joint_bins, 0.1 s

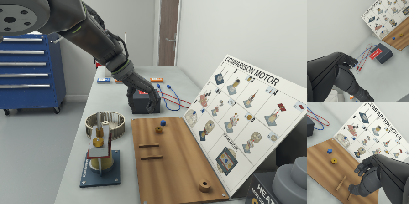R joints 116 12 -121 96 74 -59 90, 555 16 993, -1 -1 -100, 100 3 -1, 31, tips 13 17 104, 18 61 105, 4 61 105, -10 62 102, -24 64 91. L joints 43 115 -20 118 107 -67 19, 383 421 1169, 0 0 -100, -100 0 0, 81, tips 13 10 103, 18 -89 104, 3 -90 105, -11 -90 102, -24 -88 86. Torso joints 704. Base. Camera 487 -562 1266, 16 90 -40, 99 -16 4

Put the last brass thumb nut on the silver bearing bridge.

117 118 131 106 129 132 114 96 128 128 128 128 128 128 128 128 128 128 128 128 128 128 128 128 128 128 128 128 128 128 255 128 128 128 128 128 128 128 128 128 128 128 128 128 128 128 128 128 128 128
